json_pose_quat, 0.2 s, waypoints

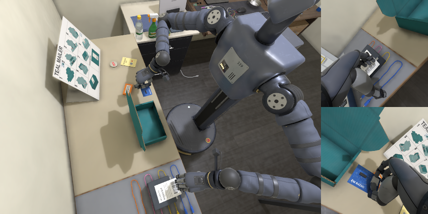R 457 -199 939, 0 1 -100, 100 -6 0, 7, tips 18 31 106, 18 62 108, 6 45 63, -10 42 56, -22 42 51. L 452 342 942, -1 1 -100, -93 37 1, 83, tips 15 2 125, 21 -96 125, 4 -96 125, -12 -97 122, -27 -97 106. Base. Camera 669 267 1747, -28 -35 -90, -90 42 12
{"right": {"position": [0.457, -0.199, 0.939], "rotation": [0.005, -0.727, -0.686, -0.001], "gripper": 0.007, "thumb": [0.018, 0.031, 0.106], "index": [0.018, 0.062, 0.108], "middle": [0.006, 0.045, 0.063], "ring": [-0.010, 0.042, 0.056], "little": [-0.022, 0.042, 0.051]}, "left": {"position": [0.452, 0.342, 0.942], "rotation": [0.000, -0.563, 0.826, 0.009], "gripper": 0.083, "thumb": [0.015, 0.002, 0.125], "index": [0.021, -0.096, 0.125], "middle": [0.004, -0.096, 0.125], "ring": [-0.012, -0.097, 0.122], "little": [-0.027, -0.097, 0.106]}, "base": [0.000, 0.000, 0.000]}

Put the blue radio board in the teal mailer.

{"right": {"position": [0.464, -0.145, 0.934], "rotation": [0.004, -0.730, -0.684, -0.002], "gripper": 0.000, "thumb": [0.017, 0.035, 0.104], "index": [0.019, 0.055, 0.105], "middle": [0.006, 0.044, 0.064], "ring": [-0.010, 0.042, 0.057], "little": [-0.021, 0.041, 0.053]}, "left": {"position": [0.451, 0.342, 0.942], "rotation": [0.002, -0.563, 0.826, 0.008], "thumb": [0.015, 0.003, 0.125], "ring": [-0.013, -0.098, 0.122]}}
